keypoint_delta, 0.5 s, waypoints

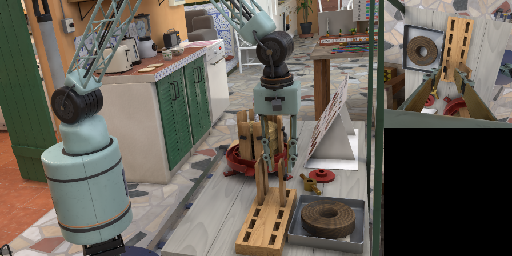R 200 517 1079, -1 100 1, -93 -1 36, 42. Base. Camera 690, -4 33 94, 99 13 0

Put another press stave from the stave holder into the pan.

R498513502464500512542501481 B500500500
